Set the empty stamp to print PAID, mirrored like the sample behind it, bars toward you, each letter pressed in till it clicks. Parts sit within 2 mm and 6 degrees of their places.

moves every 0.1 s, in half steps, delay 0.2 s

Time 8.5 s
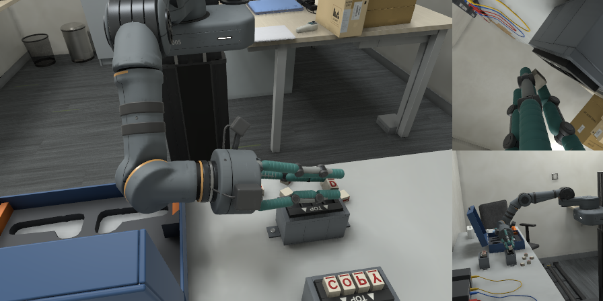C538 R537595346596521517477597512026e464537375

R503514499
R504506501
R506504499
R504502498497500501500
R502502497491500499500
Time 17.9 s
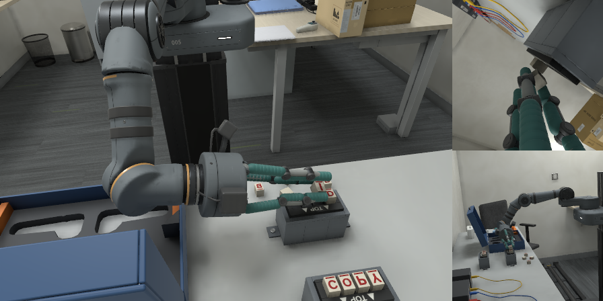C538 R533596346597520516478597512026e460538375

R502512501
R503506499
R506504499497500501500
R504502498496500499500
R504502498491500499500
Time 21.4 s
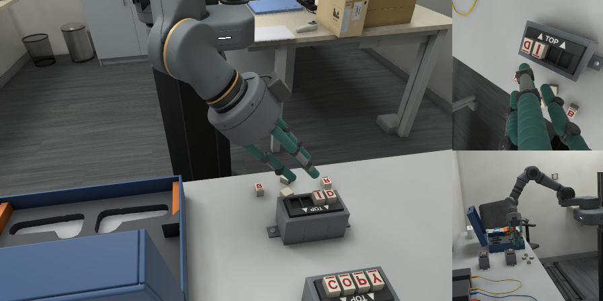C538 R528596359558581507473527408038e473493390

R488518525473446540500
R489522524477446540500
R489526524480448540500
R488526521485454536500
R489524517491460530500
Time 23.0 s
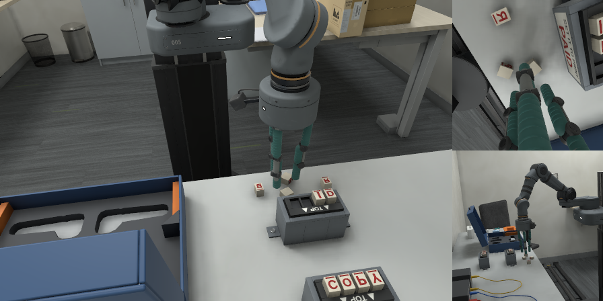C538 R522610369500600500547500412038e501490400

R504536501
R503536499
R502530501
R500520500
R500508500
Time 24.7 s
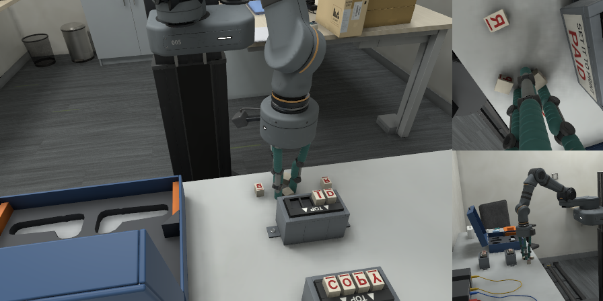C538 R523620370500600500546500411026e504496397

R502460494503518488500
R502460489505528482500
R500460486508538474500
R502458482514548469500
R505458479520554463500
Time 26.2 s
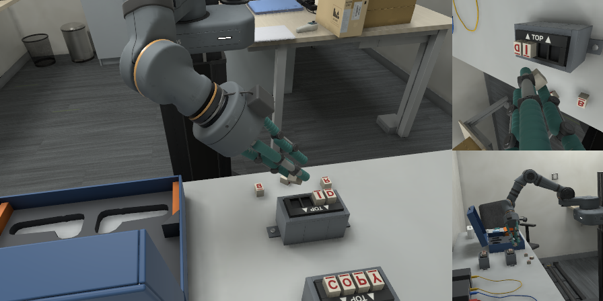C538 R525594355572568512456559432026e466500385

R504496473559530467500
R506498477555524469500
R506502480549518475500
R505506486540512481500
R505508489532510485500
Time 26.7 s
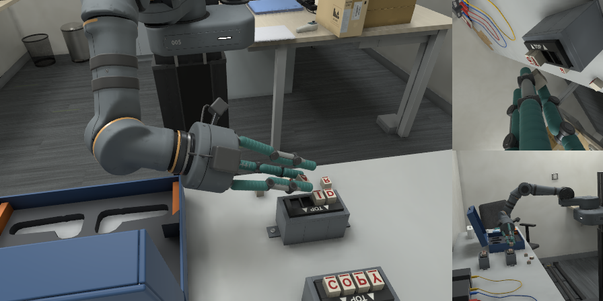C538 R526592348592536515466593486026e458522376

R505512493520506489500
R505516496509504494500
R504512498
hold
hold
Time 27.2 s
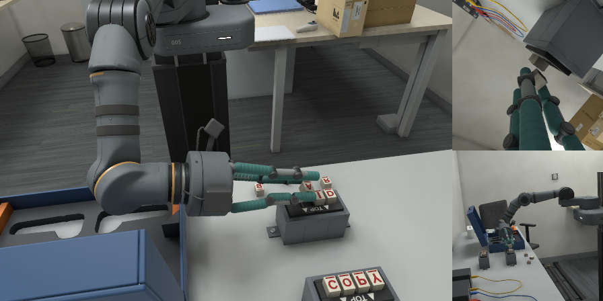C538 R528595345597520515478597512026e457538375

R500500500
hold
hold
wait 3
R500510500500500500505
R500520500
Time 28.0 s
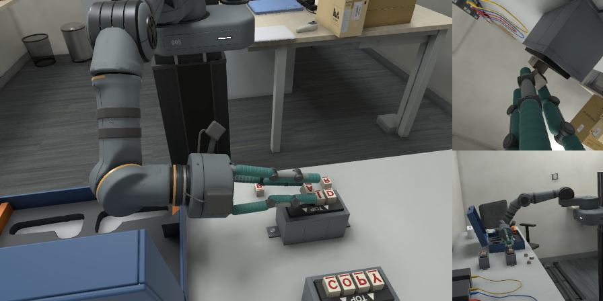C538 R528596345597520515478597512026e457538375

R502520501
R503512499
R504506498
R504504498497500501500
R504502498496500499500
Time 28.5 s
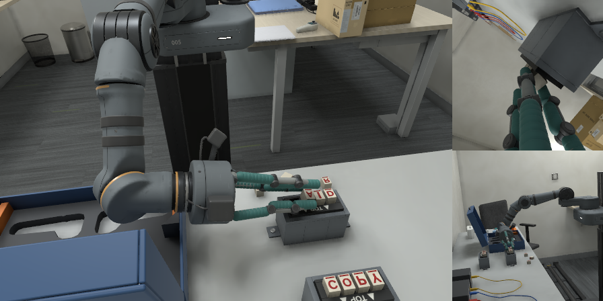C538 R528599345597520515478597512026e458542375

R503502499491500499500
R502504501484500499500
R502504501479500498500
R501506503484500499500
R501504503489500498500
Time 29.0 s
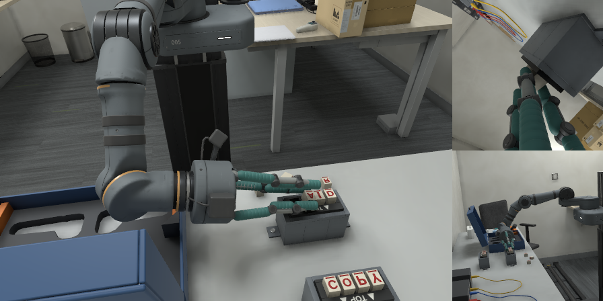C538 R529600345597520514479598506026e458542375

R502504501493500500500
hold
hold
R503502499500500500512
hold
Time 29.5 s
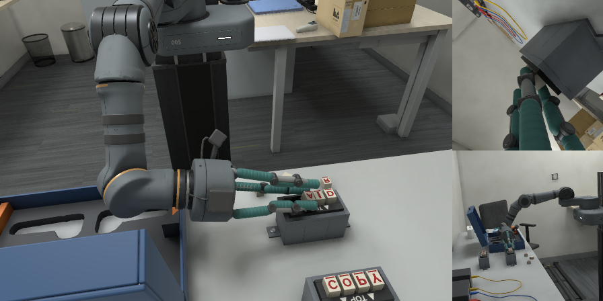C538 R529600346597521512480598496026e457540375

hold
hold
R500500500
R500492500
R500480500
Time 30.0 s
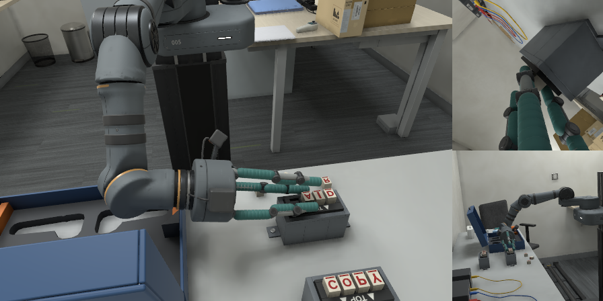C538 R529600346597520512480598496038e458540375

R499470502503500502500
R499464504505500506500
R500468510509498516500
R501474513515496525500
R502478518522494535500
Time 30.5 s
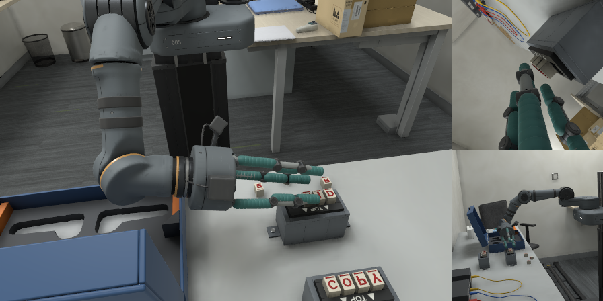C538 R529594347596524512476597499038e458533375

R502482526526494544500
R502486533527498552500
R501490537528502558500
R502496540528506562500
R501504542524510565500
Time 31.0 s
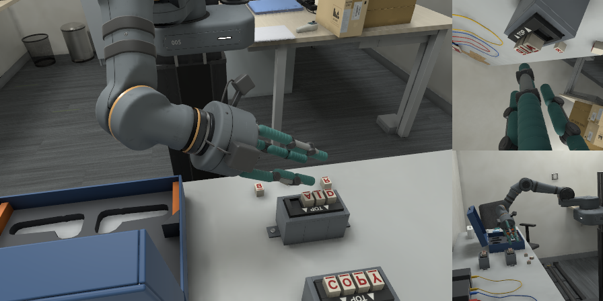C538 R529589353581554523442579518038e465511379

R501510542517516565500
R501514544509520564500
R501520544502522562500
R502528543495524557500
R500536539488526553500
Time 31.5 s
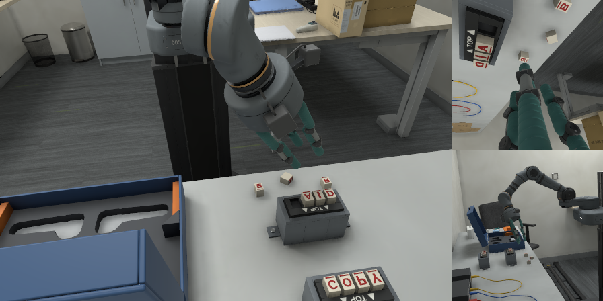C538 R529591364542587525413531539038e483493390

R500540536483526546500
R500542532480524537500
R500542524480520530500
R500540517485514519500
R502540511490508510500
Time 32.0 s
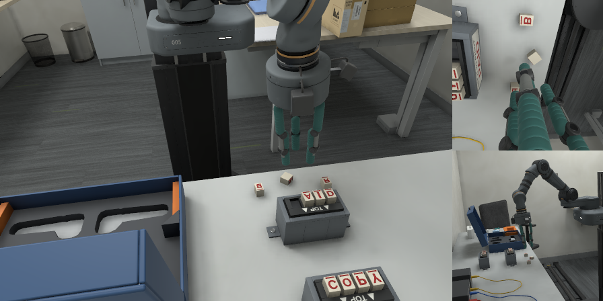C538 R529599373510599509417503556038e502484403

R500536507495504507500
R499530504
R499518502
hold
hold
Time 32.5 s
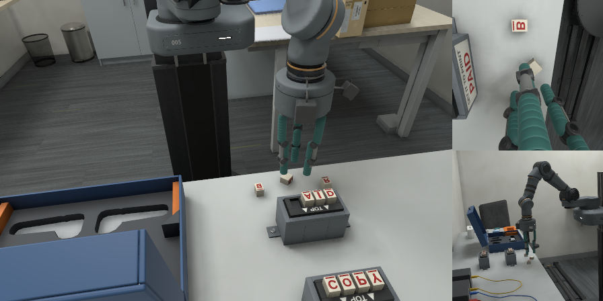C538 R529609375500600500421500561038e510487404

hold
R500514500
R500530500498500499500
R500538500
R500536500
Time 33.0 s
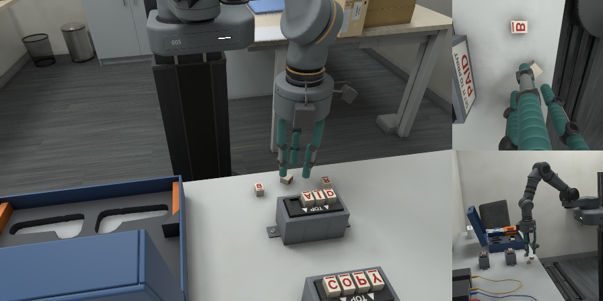C538 R529612375500600500421500561038e511488403

R500528500
R498520499
R500510500
R500504500
R500500500
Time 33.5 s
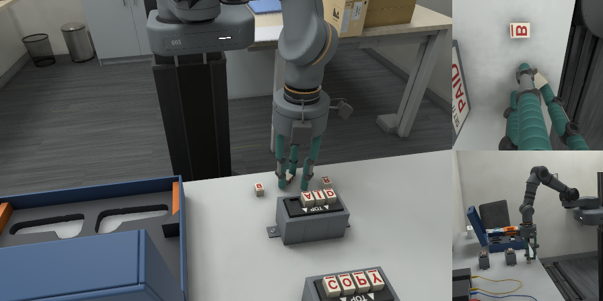C538 R529620375500600500421500561038e513494400

hold
R500500500500500500462
hold
R500500500500498500500
R500500500500496500500
hold
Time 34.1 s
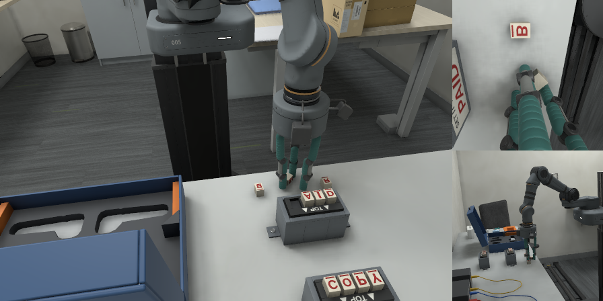C538 R529620375500600500421501561031e513494400

R500496500500498500500
R500490500
R498478499501498498500
R498464496502496494500
R498454492504492483500
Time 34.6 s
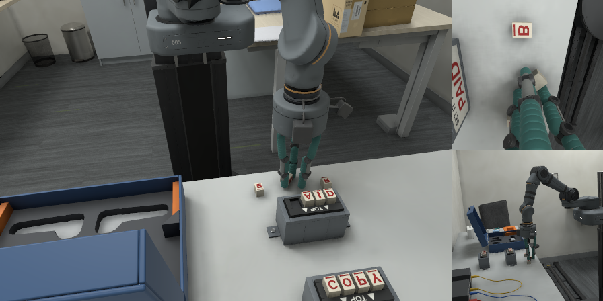C538 R529619375500600499420501559026e513493400

R497450486504488473500
R495450475504484462500
R493450468504480455500
R491454460503478449500
R490458457500478447500
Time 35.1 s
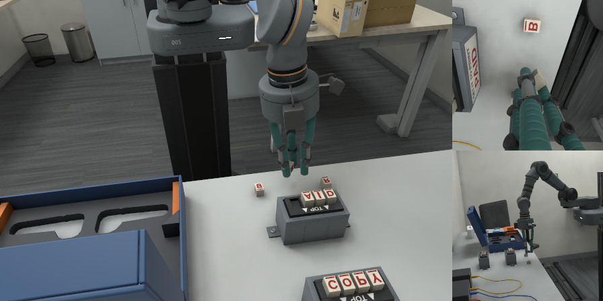C538 R528607373518598502416514552026e499486401

R493464454497480444500
R493468454495480443500
R491472453493480442500
R488476453491484443500
R488482453491486443500
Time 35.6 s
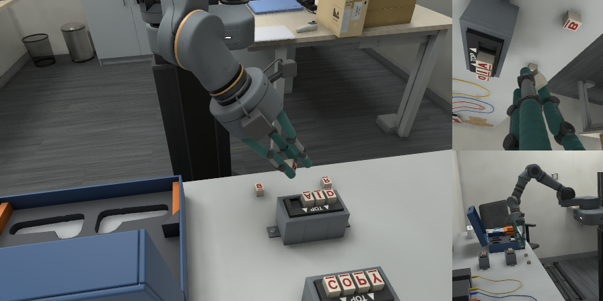C538 R526598363555583509421549537026e473492391

R490488454489486442500
R490494457488490446500
R491500463488494451500
R495504472489496459500
R499510480493498468500
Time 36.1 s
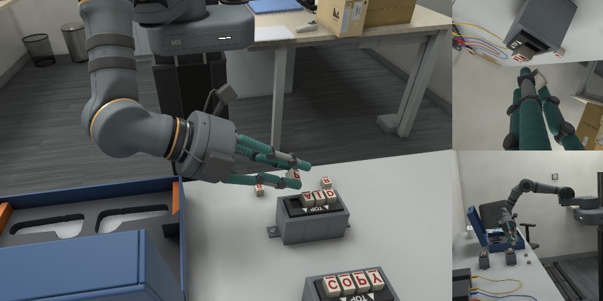C538 R523592350589543515455587520026e456517378

R502516487495500482500
R503518492497500491500
R502512497
hold
hold
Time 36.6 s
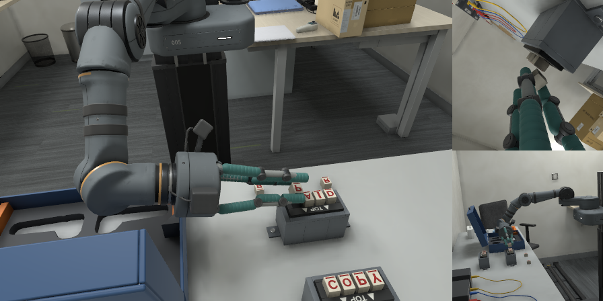C538 R523595345597520515478597513026e452539376

hold
hold
hold
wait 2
R499510502501500496505
R499520502498500492500
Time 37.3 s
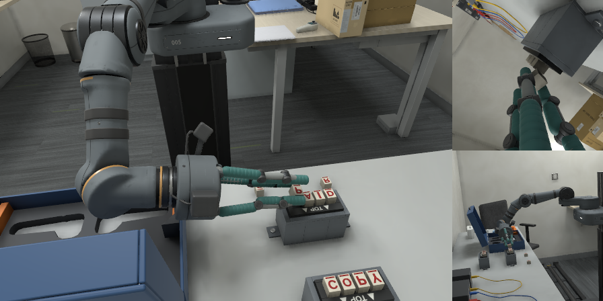C538 R523596345597520515478597513026e452540376

R499520502
R500512500
R503506499
R506504499
R507504497496500499500
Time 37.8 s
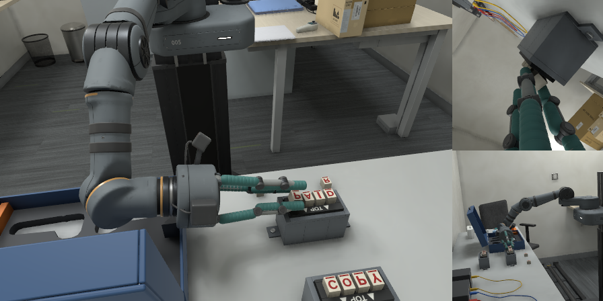C538 R523599345598516515482598512026e452546377

R504504498491500499500
R503504499487500498500
R501502503482500498500
R499504504482500498500
R499504504488500499500
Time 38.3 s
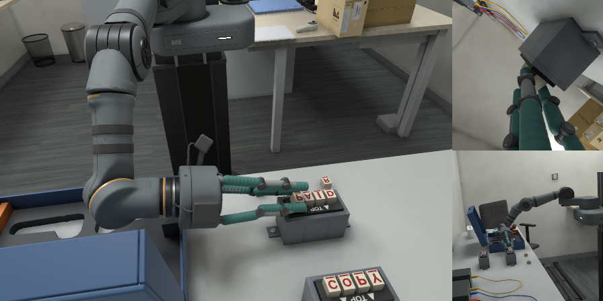C538 R524600345598516513483598505026e453547377

hold
R500502500497500501500
hold
hold
R500500500500500500512
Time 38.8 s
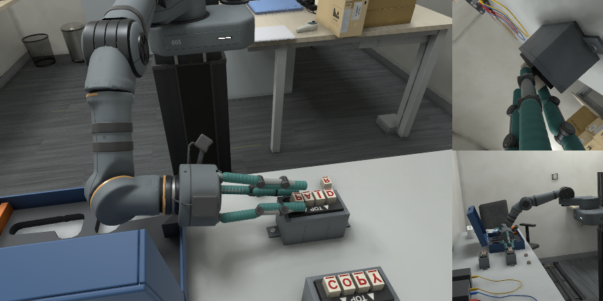C538 R523600345598516512484599497026e452545377

hold
hold
hold
hold
R500492500
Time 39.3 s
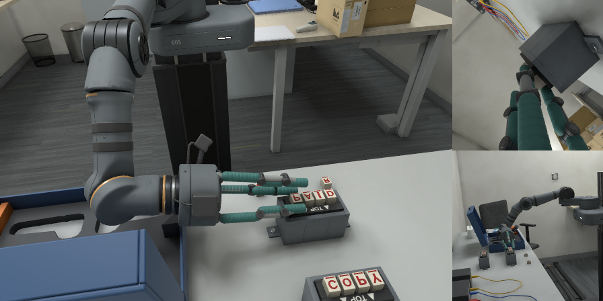C538 R523600345598516512484599497038e452545377

R500484500501500503500e495480504
R500482500500500510500
R500484500499500519500
R503486499496500531500
R504488501495500540500
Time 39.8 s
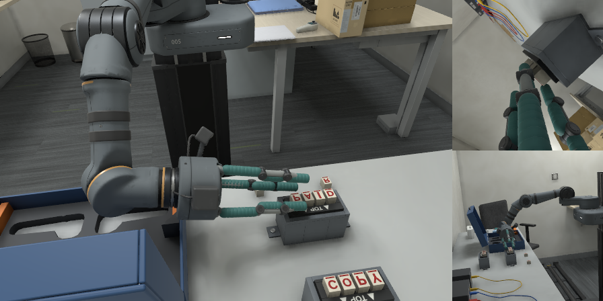C538 R523598345597521512479598497038e451541377

R503490502496500545500
R503492502495498550500
R504496501494498552500
R506496499494500552500
R504494501495500550500
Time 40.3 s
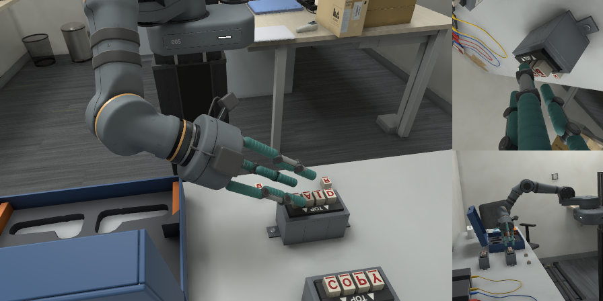C538 R524595345581557510443582493038e458514380

R503492499494500544500
R504492498495500535500
R503494499498500525500
R501496498498500513500
hold
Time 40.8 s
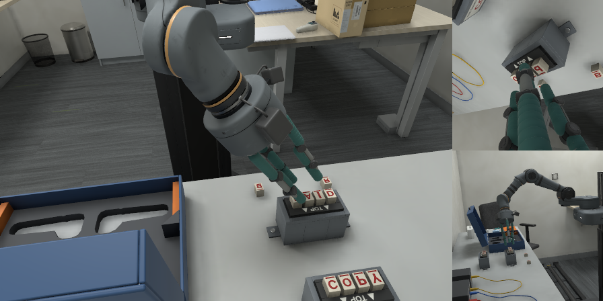C538 R525593345555583507417556490038e473498387

hold
hold
hold
hold
R499508502502500501462
R499518502
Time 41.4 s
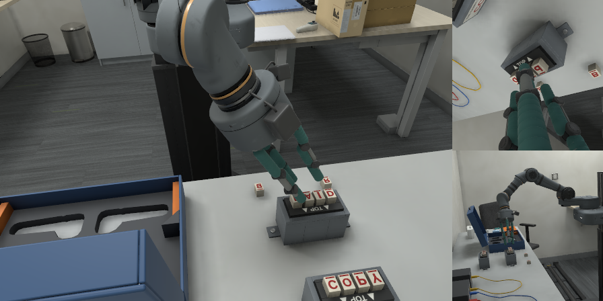C538 R525593345550586506414551489038e475496388

R499522502
R500520500
R500518500
R502518501
R504524501
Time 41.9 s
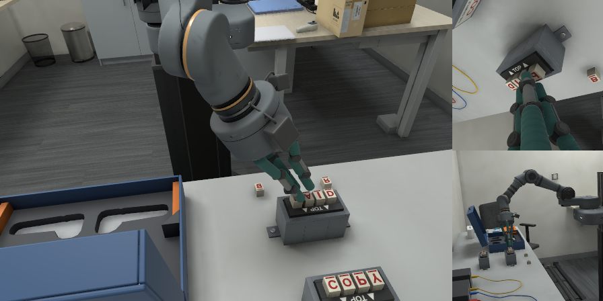C538 R525597346550586507414550490010e476498387

R504530501
R497532501
R496532499
R504532501
R513528502
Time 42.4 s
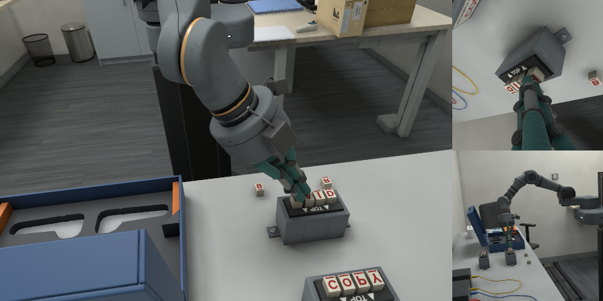C538 R525599346551586506415551490002e476500386

R509510501
R504494501
R518490502
R531492504
R525502505
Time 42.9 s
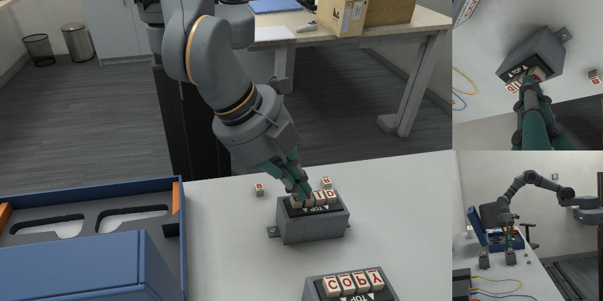C538 R526598345550587507414550490002e476499387

R512514501
R504522498
R503530499
R498532499
R494532498
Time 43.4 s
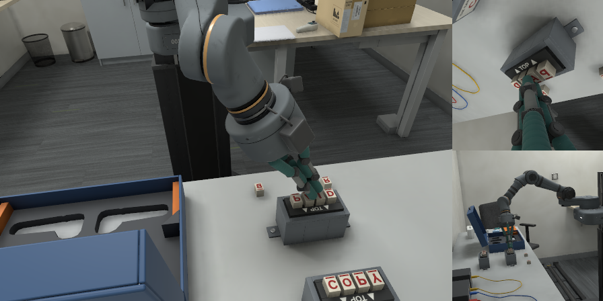C538 R530598346550586506414551490002e479500387

R504532501
R513528502
R509510501
R504494498
R517490500
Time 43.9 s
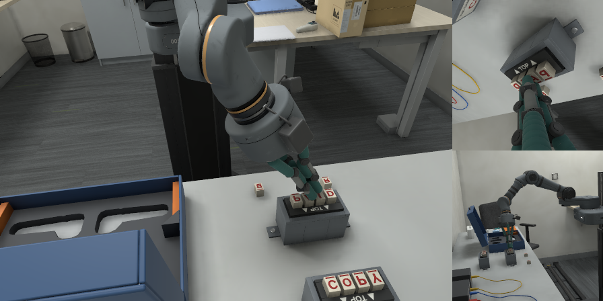C538 R530599346550586506414551490002e479500386

R531492504501500498500
R525502505
R511514502
R503524499
R500530500
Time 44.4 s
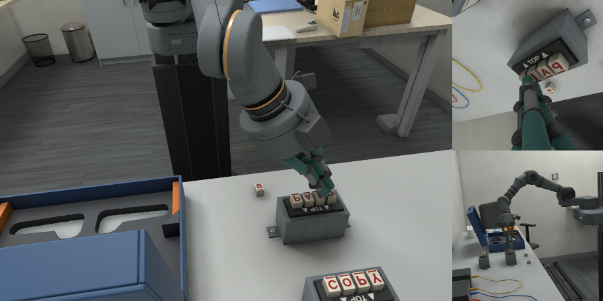C538 R535598347550586507414550490002e483500387

R496530499
R494532498
R503532499
R511528502
R506510502
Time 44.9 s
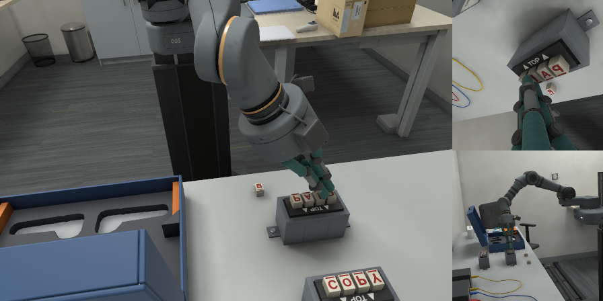C538 R536599347552585506415552490002e482501386

R503494499
R516490501
R528492505
R524502504
R512514501
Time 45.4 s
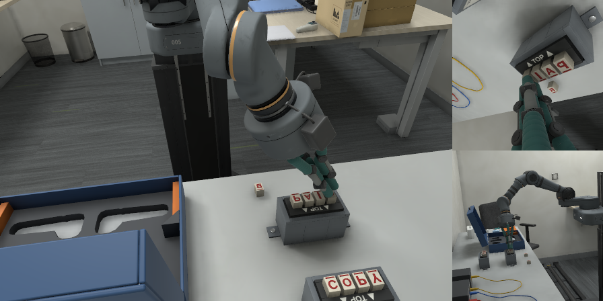C538 R538597347550586507414551490002e484500387

R503524499
R500530500
R496530499
R496530499
R504532501
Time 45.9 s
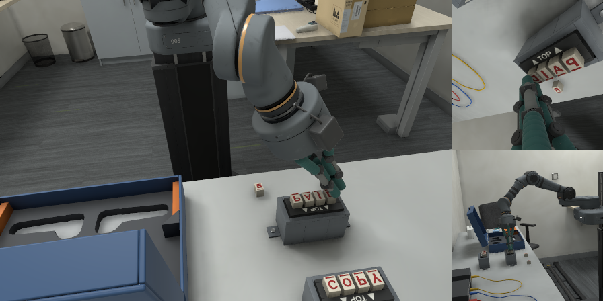C538 R540599347551586506415552490002e486501387

R513528502
R509516501
R500500500
R498484499
R496470499
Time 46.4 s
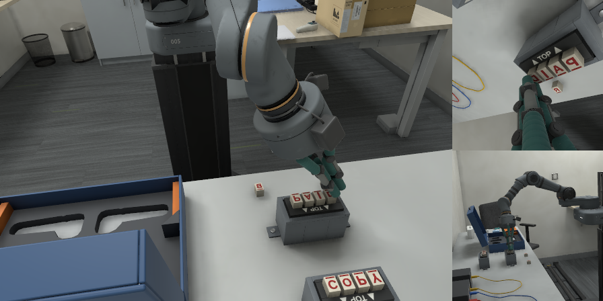C538 R540599347550586507414550490002e486501387

R494474501
hold
hold
hold
R488480499500502500540
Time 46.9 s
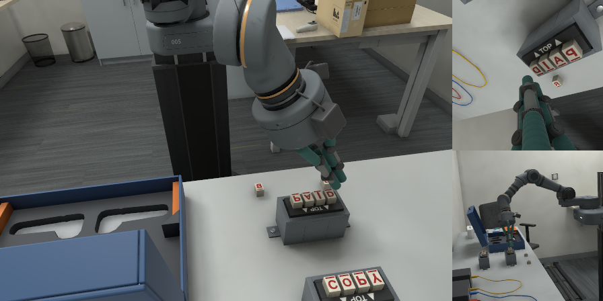C538 R540594348550586507414551490002e485498389

R474458499499504497540
R450446500500506493540
R431450502501508491540
R423458499501508491540
R430464500500506493540
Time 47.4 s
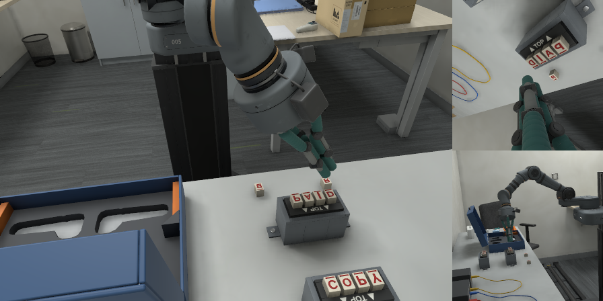C538 R532586347553585505416553493003e480493391

R441470501501504496540
R453476502502502497540
R473488501501502498540
R491496499500500500540
R502500501500500500534
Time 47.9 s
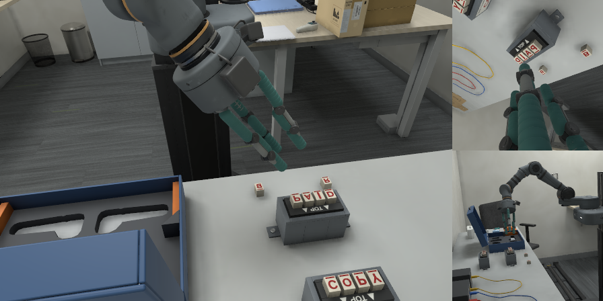C538 R516577348558582502418558497042e466486395

hold
hold
hold
hold
hold
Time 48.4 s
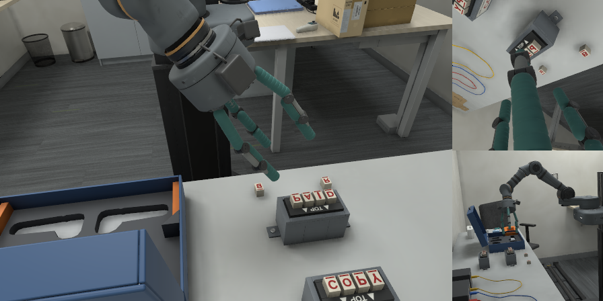C538 R516577348558582502418558497080e465485396

hold
hold
hold
hold
hold
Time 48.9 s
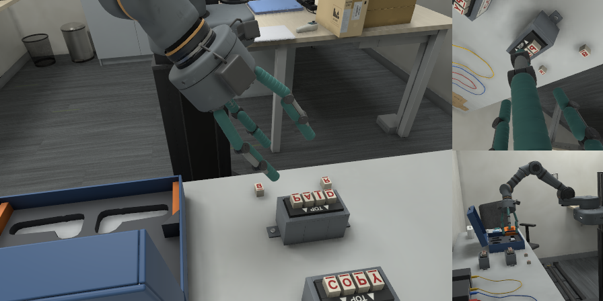C538 R516577348558582502418558497080e465485396

hold
hold
hold
hold
hold
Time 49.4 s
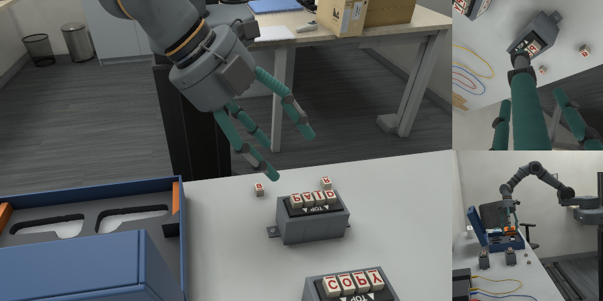C538 R516577348558582502418558497080e465485396

done
